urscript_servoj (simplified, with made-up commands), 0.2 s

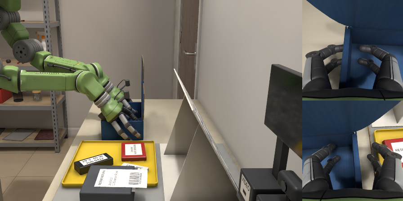R joints -17 -28 53 60 -4 -52 131, 562 -107 29, 68 -2 -73, -3 -100 0, 90, tips 18 -50 147, 18 56 147, -18 49 151, -18 -43 147. L joints -19 -29 57 54 -9 -52 137, 555 108 19, 67 6 -74, 6 -100 -2, 26, tips 19 21 130, 18 -22 131, -18 -22 131, -18 21 131. Torso joints 774. Base. Camera 581 -1134 456, 4 96 -29, 100 -3 1
right: servoj([-0.2934, -0.4904, 0.9285, 1.0417, -0.0736, -0.9066, 2.2840])
right: rq_move(73)
right: set_thumb([0.018, -0.050, 0.147])
right: set_index([0.018, 0.056, 0.147])
right: set_middle([-0.018, 0.049, 0.151])
right: set_ring([-0.018, -0.043, 0.147])
left: servoj([-0.3311, -0.5132, 0.9950, 0.9502, -0.1639, -0.9044, 2.3853])
left: rq_move(202)
left: set_thumb([0.019, 0.021, 0.130])
left: set_index([0.018, -0.022, 0.131])
left: set_middle([-0.018, -0.022, 0.131])
left: set_ring([-0.018, 0.021, 0.131])
set_torso([0.774])
set_base([0.000, 0.000, 0.0000])

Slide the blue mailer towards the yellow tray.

right: servoj([-0.2884, -0.4753, 0.9097, 1.0225, -0.0880, -0.8912, 2.2762])
right: rq_move(72)
right: set_thumb([0.018, -0.053, 0.147])
right: set_index([0.018, 0.052, 0.147])
right: set_middle([-0.018, 0.053, 0.147])
right: set_ring([-0.018, -0.053, 0.147])
left: servoj([-0.3316, -0.5092, 0.9950, 0.9474, -0.1626, -0.9063, 2.3855])
left: rq_move(204)
left: set_index([0.018, -0.021, 0.131])
left: set_middle([-0.018, -0.021, 0.131])
left: set_ring([-0.018, 0.020, 0.130])
set_base([0.000, 0.000, -0.0005])
